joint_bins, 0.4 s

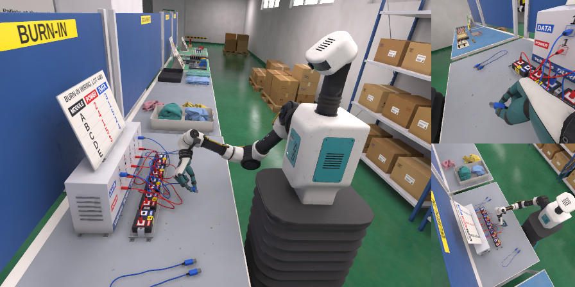R joints 16 27 100 81 -101 -6, 396 -193 934, -52 45 -72, 71 70 -8, 0, tips 16 36 125, 17 57 126, 7 45 63, -10 43 55, -22 43 50. Torso joints 402. Base. Camera 402 738 1619, -9 -89 -44, -100 6 8

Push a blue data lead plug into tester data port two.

137 143 140 134 142 227 1 128 128 128 128 128 128 128 128 128 128 128 128 128 128 128 128 128 128 128
